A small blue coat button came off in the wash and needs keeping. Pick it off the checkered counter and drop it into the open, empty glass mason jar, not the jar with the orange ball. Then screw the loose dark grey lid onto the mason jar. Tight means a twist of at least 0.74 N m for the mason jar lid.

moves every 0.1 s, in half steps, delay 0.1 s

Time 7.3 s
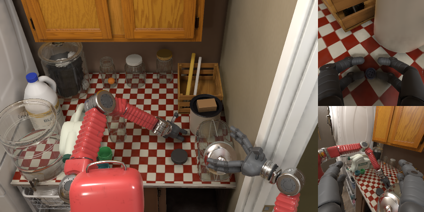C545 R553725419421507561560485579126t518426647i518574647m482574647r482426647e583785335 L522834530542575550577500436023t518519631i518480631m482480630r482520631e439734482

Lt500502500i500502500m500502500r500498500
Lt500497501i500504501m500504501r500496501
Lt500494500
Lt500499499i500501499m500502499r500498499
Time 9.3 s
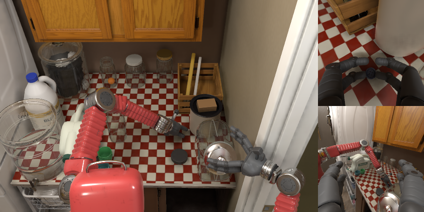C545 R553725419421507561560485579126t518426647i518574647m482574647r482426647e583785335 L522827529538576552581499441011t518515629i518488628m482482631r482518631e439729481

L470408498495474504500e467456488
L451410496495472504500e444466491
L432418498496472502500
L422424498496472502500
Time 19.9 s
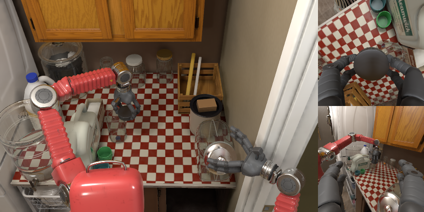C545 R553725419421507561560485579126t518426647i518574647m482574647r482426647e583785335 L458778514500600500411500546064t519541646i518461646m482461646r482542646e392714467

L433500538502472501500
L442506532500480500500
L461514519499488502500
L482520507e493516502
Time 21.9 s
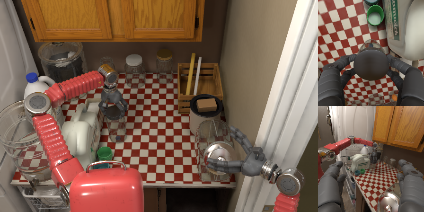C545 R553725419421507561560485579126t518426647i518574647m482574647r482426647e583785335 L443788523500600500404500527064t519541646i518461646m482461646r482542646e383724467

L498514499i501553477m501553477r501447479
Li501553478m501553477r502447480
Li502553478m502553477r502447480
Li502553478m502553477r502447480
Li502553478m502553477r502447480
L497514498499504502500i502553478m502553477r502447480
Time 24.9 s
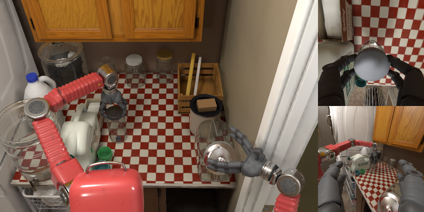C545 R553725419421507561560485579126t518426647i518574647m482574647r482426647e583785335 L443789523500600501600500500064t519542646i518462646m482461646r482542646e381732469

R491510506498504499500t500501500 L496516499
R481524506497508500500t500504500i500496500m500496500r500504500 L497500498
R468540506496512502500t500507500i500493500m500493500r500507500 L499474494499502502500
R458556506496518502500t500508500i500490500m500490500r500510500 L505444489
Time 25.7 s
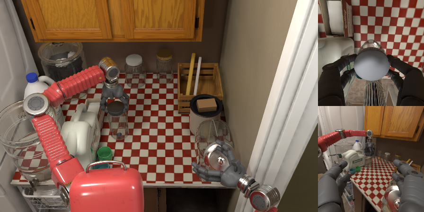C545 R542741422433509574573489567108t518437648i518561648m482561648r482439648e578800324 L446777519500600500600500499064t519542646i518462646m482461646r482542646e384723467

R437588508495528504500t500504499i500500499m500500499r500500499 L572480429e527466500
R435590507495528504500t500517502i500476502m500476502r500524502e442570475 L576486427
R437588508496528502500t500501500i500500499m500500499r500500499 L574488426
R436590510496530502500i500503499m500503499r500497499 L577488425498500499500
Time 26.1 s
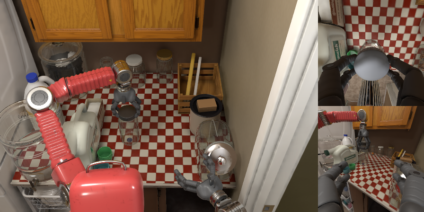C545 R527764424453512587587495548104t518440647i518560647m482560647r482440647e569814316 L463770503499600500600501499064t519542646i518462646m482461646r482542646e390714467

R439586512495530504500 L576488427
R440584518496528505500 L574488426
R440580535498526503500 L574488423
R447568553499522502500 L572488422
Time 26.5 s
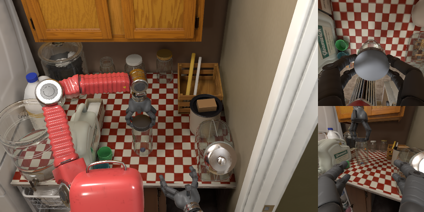C545 R516781427470513594595498531108t518438647i518562647m482562647r482438647e546831313 L478769489499600500600501499064t519542646i518462646m482461646r482542646e402703465

R460550565498514499500 L567488418
R476530564498506499500 L559490417e551474491
R485514548 L552490409498500499500e545492503
R493504530 L543492408e539506511
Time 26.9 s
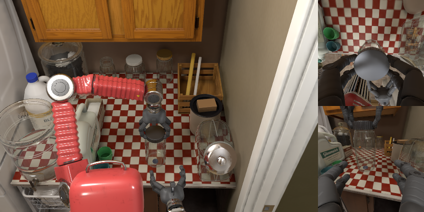C545 R506795439482514597598500518109t518437647i518563647m482563647r482437647e526837319 L493767471499600500600501499064t519542646i518462646m482461646r482542646e415695462

R498500513 L529492417e531506508
L519492430e524508508
R498498499 L509494450e516504505
L504496471
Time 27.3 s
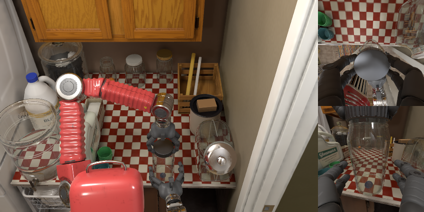C545 R504796445483514598598500517109t518437647i518563647m482563647r482437647e525837323 L503767451499600500600501499064t519542646i518462646m482461646r482542646e423696464

L502494487
L499494494
hold
hold
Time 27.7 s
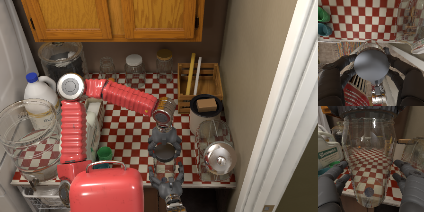C545 R504796445483514598598500517109t518437647i518563647m482563647r482437647e525837323 L503767447499600500600501499064t519542646i518462646m482461646r482542646e424695463

hold
hold
R500496497
hold
R498496499
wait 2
Rt500503500i500498500m500498500r500502500
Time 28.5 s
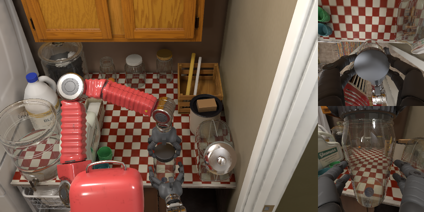C545 R504796445483514598598500517109t518437647i518563647m482563647r482437647e525837323 L503767447499600499600501499064t519542646i518462646m482461646r482542646e424695464

Rt500507500i500495500m500495500r500505500
Rt500506500i500495500m500495500r500505500
Ri500495500m500495500r500505500
Ri500495500m500495500r500505500
Ri500495500m500495500r500505500
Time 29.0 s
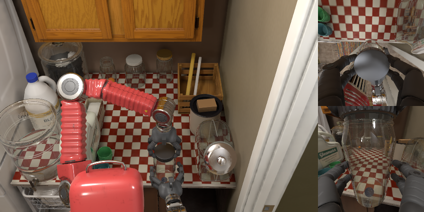C545 R504796445483514598598500517098t518443647i518558646m482558646r482442646e525837323 L503767447499600499600501499064t519542646i518462646m482461646r482542646e424695464

Rt500501500i500495500m500495500r500505500
Rt500503500i500495500m500495500r500506500
Rt500503500i500495500m500495500r500500501
Rt500504500i500495500m500495500r500499500
Rt500501500i500499500m500499500
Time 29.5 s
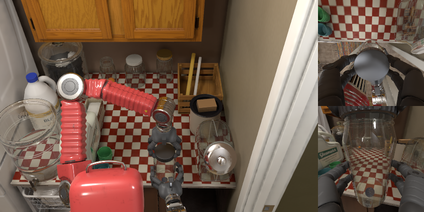C545 R504796445483514598598500517089t518446647i518551646m482551646r482446646e525837323 L503767447499600499600501499064t519542646i518462646m482461646r482542646e424695464

Rt500514500i500479499m500479499r500525499
Rt500530497i500458492m500458492r500547492
Rt500543492i500442482m500442482r500561482
Rt500541492
Rr500559483
Rm500444482
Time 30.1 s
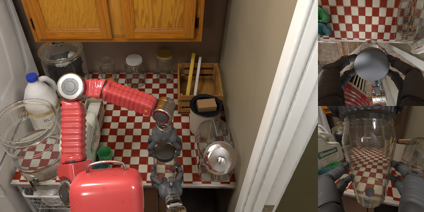C545 R504796445483514597598500518084t518448646i518548646m482548646r482448646e525837323 L503767447499600499600501499064t519542646i518462646m482461646r482542646e424695464

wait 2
L498494499500506500500
L498494499500512500500
L498494499500516500500
L498496499500518500500
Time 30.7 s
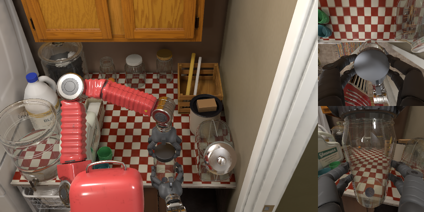C545 R504796445483514598598500517083t518448646i518548646m482548646r482448646e525837323 L503767447500600499600500496064t519542646i518462646m482461646r482542646e424695464

L498496499500518500500
L498494499499518502500
L498494499500518503500
L498494499502518501500
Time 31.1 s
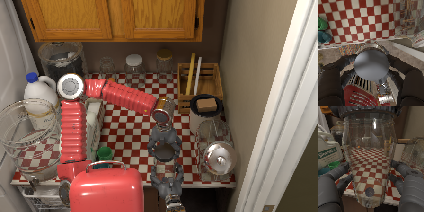C545 R504796445484514598599500516083t518449646i518548646m482548646r482448646e524837323 L503767447499600499598500483064t519542646i518462646m482461646r482542646e424697465

L498494499500514500500
L498494499500510500500
L498494499500508500500
L500494497500508500500
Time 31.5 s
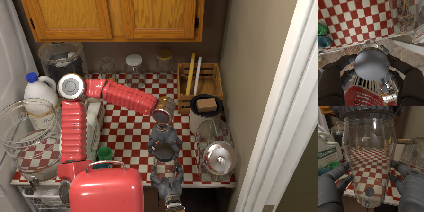C545 R504796445484514598599500516083t518449646i518548646m482548646r482448646e524837323 L503767447499600499597500474064t519542646i518462646m482461646r482542646e424697465

L498494499500508500500
L498494499502508501500
L498494499502510501500
L498494499500510500500
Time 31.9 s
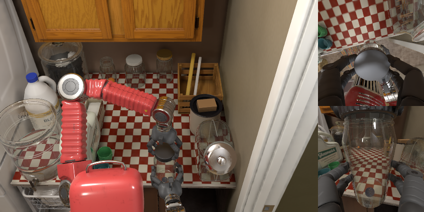C545 R504796445484514598599500516083t518449646i518548646m482548646r482448646e524837323 L503767447499600499596500471064t519542646i518462646m482461646r482542646e424697465

L498494499500508500500
L498494499500508500500
L498494499500510500500
L498494499500510500500
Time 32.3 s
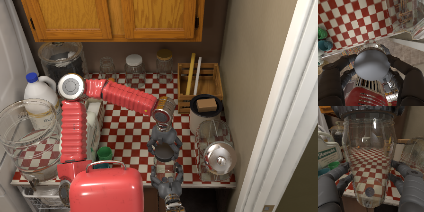C545 R504796445484514598599500516083t518449646i518548646m482548646r482449646e524837323 L503767447500600499595500468064t519542646i518462646m482461646r482542646e424697466

L498494499502510501500
hold
L500494497500508500500
L498494499500510500500
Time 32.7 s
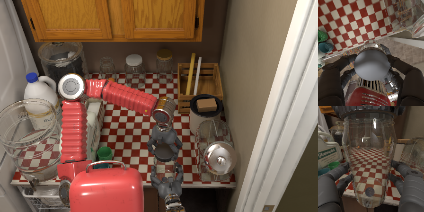C545 R504796445484514598599500516083t518449646i518548646m482548646r482448646e524837323 L503767447499600499593500463064t519542646i518462646m482461646r482542646e424698466

L498494499500510500500
L498494499500510500500
L498494499500514500500
L498494499500518500500
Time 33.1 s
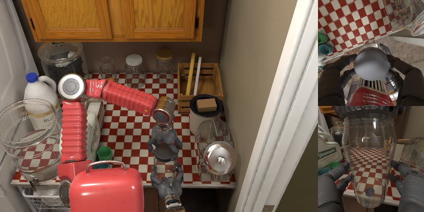C545 R505796445484514598599500516083t518449646i518548646m482548646r482449646e524837323 L504767447500600499591500459064t519542646i518462646m482461646r482542646e424698466

L498494499502520501500
R498498499500498500500 L498494499500496500500
hold
hold
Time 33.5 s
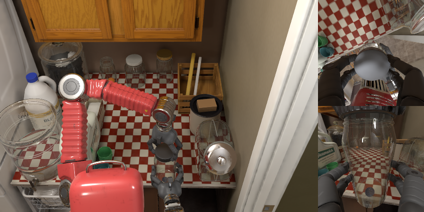C545 R505796445488514598599500513083t518448646i518548646m482548646r482448646e521838323 L504767447500600499591500458064t520542646i518462646m482461646r482542646e424698466

hold
hold
L497494498500506500500
L497494498500510500500
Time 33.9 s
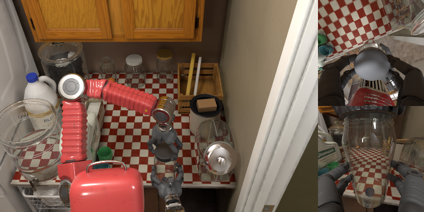C545 R505796445486514598599500514083t518448646i518548646m482548646r482448646e523837323 L504767447500600499591500458064t519542646i518462646m482461646r482542646e424698466

L498494499502512501500
L498494499502512501500
L498494499500510500500
hold
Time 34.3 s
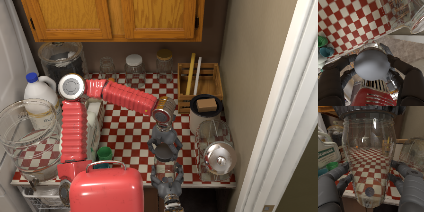C545 R505796445487514598599499513083t518448646i518548646m482548646r482448646e521837323 L504767447500600499589500454064t520541646i518462646m482462646r482542646e424698466

hold
Le501494496
L498494496e501478481
Le501464471
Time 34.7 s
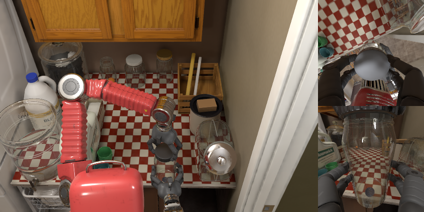C545 R505796445488514598599499512083t518448646i518548646m482548646r482448646e521838323 L504767447500600499589499454064t520541646i518462646m482462646r482542646e424698466

Le502460464
Le503460462
Le504464464
R498496499
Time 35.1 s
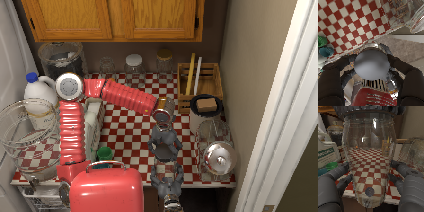C545 R505796445488514598599499512083t518448646i518548646m482548646r482448646e521838323 L504767447500600499589499454064t520541646i518462646m482462646r482542646e424690458

L498494499e501492491
hold
hold
hold
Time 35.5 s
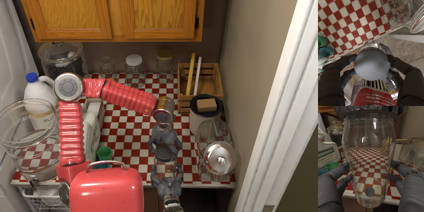C545 R505796445488514598599499512083t518448646i518548646m482548646r482448646e521838323 L504767447500600499589499454064t520541646i518462646m482462646r482542646e425686455

Rt500527498i500461493m500461493r500541494
R498496499t500506500i500490500m500490500r500510500 L498492499e499510512
Rt500499500i500500501m500500501r500499500 Le499512512
Ri500501500m500501500
Rt500500499
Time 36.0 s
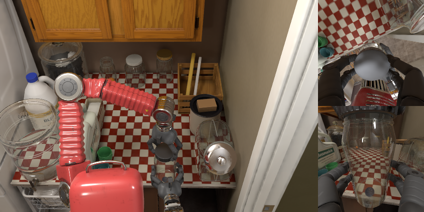C545 R505796445488514598599500513086t519446646i518549646m482549646r482446647e521837323 L504767447500600499589499454064t520541646i518462646m482462646r482542646e424687456

R498496499t500500499i500501500m500501500r500501500 L498494499
Rt500497500i500503500m500503500r500498500 L497496508e497508510
R498496496t500494500i500508500m500508500r500493500 L493498522500500500500e492520521
R500496490t500493501i500510500m500510500r500489500 L488498543502496501500e484536533
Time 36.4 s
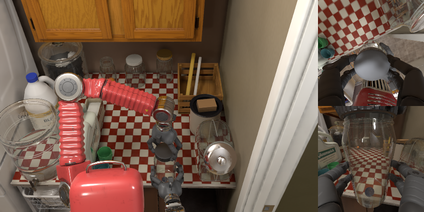C545 R505796445485514598599500515090t518445646i518551646m482551646r482445646e523837323 L503767448500600499588500452064t519542646i518462646m482461646r482542646e424688457

R502494484t500496500i500507500m500507500r500493500 L481496560502490501500e474540533
R503486472t500499500r500498500 L470496578500486500500
R504480461t500501500r500502500 L461496588500486500500
R504478454r500503500 L449498589502486501500
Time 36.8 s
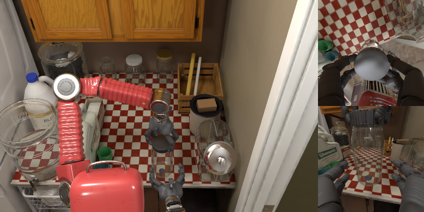C545 R505795442485514598599500516105t519439646i518560646m482560646r482436647e524838321 L500767461500600499591500458064t519542646i518462646m482461646r482542646e418696464

R505480456r500503500 L442500586502484501500
R504484468 L437502580503484500500
R501488478 L430504578503484500500
R501492488 L427504576502486501500
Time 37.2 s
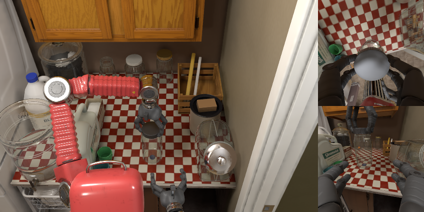C545 R506791434485514598599500515104t519440646i518560646m482560646r482439647e526838316 L489768478500600499594500467064t519542646i518462646m482461646r482542646e407703467

L428502574500486500500
L428502574500484500500
L427504576502484501500
R498498499 L427504576503484502500
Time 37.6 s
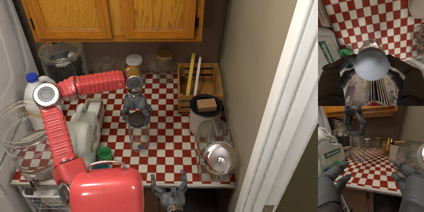C545 R507790432485514598599500516104t519440646i518560646m482560646r482440647e526838315 L472770497500600499598499480064t519542646i518462646m482461646r482542646e395712468

L431502574502486501500
L431504574502486501500
L430512572502484501500
L440532562502484501500
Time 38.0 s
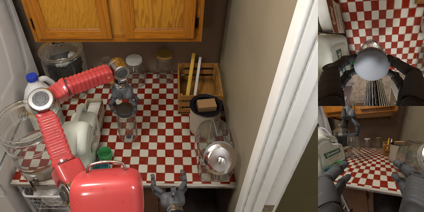C545 R507790432485514598599500516104t519440646i518560646m482560646r482440647e526838315 L456772514500600499600500491064t519542646i518462646m482461646r482542646e389719468

L457550545502488501500
L476556527502492501500
L489548512
L496534502
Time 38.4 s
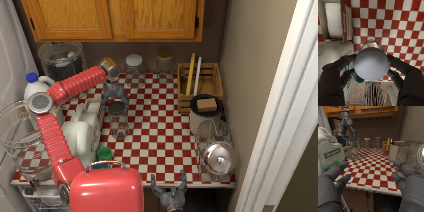C545 R507790432485514598599500516104t519440646i518560646m482560646r482440647e526838315 L446783525499600499600501501064t519541646i518462646m482461646r482542646e386726469

L500520497
hold
L500500497
hold
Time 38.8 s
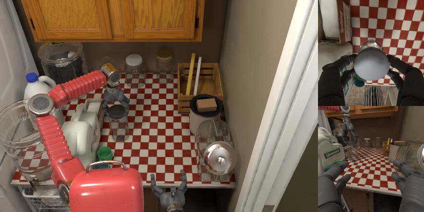C545 R507790432485514598599500516104t519440646i518560646m482560646r482440647e526838315 L446789525499600500600501501064t519541646i518462646m482461646r482542646e385728470

hold
L500500500500498500500t499480496i501529493m501529493r501470494
Lt500500499i500501500m500501500r500500501
Lt500501500i500500501m500500501
Li500500501m500500501r500501500
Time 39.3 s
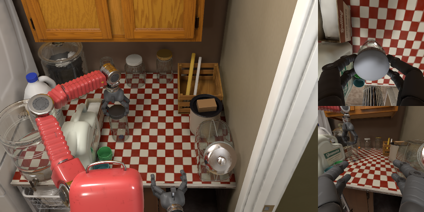C545 R507790432485514598599500516104t519440646i518560646m482560646r482440647e526838315 L446789525500600500600500502067t519543645i518460646m482460646r482544646e385728470

Lt500500501i500501500m500501500
L498498499t500501500i500500499m500500499r500500499
L498490499t500504500i500496499m500496499r500504500
L500476500t499508500i500490500m500490500r500508500
L504452501t499511500i500486500m500487500r500513500
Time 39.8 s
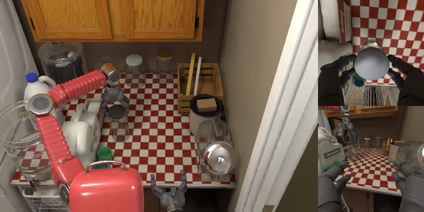C545 R507790432485514598599500516104t519440646i518560646m482560646r482440647e526838315 L446788525499600500600501502073t519546646i518457646m482457646r482547646e385728470

L510438500t499511500i500487500m500487500r500512500
L525438506i500491500m500491500r500507500
L537448510t500503500r500502500
L536462509
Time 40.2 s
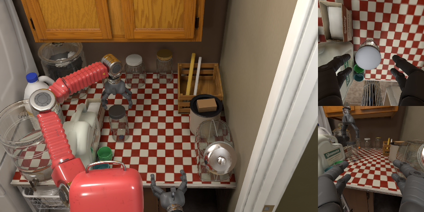C545 R507790432485514598599500515104t519440646i518560646m482560646r482440647e526838315 L450776526499600500600501502099t518558646i518443646m482443646r482559646e389721469

L524478505
L509490501
L502494501
hold
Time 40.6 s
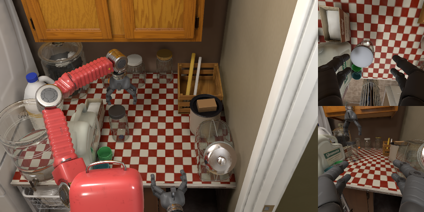C545 R507790432485514598599500516104t519440646i518560646m482560646r482440647e526838315 L454772527499600500600501502100t519558646i518442646m482442646r482558646e396716470

hold
hold
hold
hold
